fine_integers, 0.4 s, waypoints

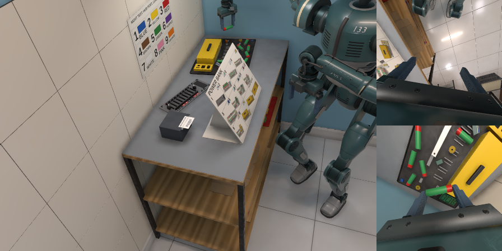R 100 -757 165, 0 0 -100, 99 -13 0, 64. L 410 67 224, 0 0 -100, 0 100 0, 110. Base. Camera 1241 648 1044, -35 -65 -68, -81 57 -13
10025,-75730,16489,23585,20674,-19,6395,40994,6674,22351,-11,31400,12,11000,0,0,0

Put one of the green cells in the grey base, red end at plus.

10112,-75685,16527,23587,20685,-59,5800,41078,6713,22301,-9,31420,-4,11000,8783,3897,644
